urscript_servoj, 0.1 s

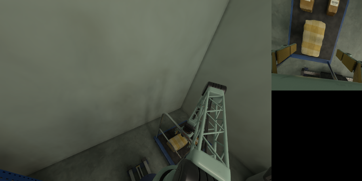R joints 52 87 100 12 -9 12, 424 -526 417, 0 -5 -100, -97 -24 1, 176. Torso joints 208. Base. Head -15 38. Camera 64 188 1651, 76 -20 -62, -26 -97 0
servoj([0.9120, 1.5151, 1.7376, 0.2025, -0.1538, 0.2144])
rq_move(0)
set_torso([0.208])
set_base([0.000, 0.000, 0.0000])
set_head([-0.2630, 0.6633])

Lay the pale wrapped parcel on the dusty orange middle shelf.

servoj([0.8936, 1.5865, 1.6639, 0.1852, -0.1680, 0.3028])
set_base([0.000, 0.000, -0.0002])
